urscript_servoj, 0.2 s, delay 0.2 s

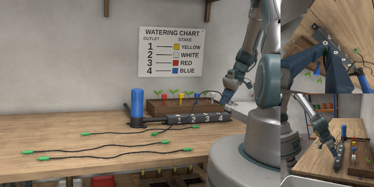R joints 29 47 86 28 42 -82, 648 -255 106, 28 20 -94, -54 84 2, 11. Torso joints 233. Base. Camera -401 451 405, 94 -25 -22, -25 -97 3
servoj([0.5078, 0.8182, 1.5012, 0.4893, 0.7286, -1.4226])
rq_move(224)
set_torso([0.233])
set_base([0.000, 0.000, 0.0000])

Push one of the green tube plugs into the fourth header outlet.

servoj([0.5081, 0.8227, 1.4982, 0.5028, 0.7243, -1.4334])
rq_move(255)
set_base([0.000, 0.000, -0.0001])
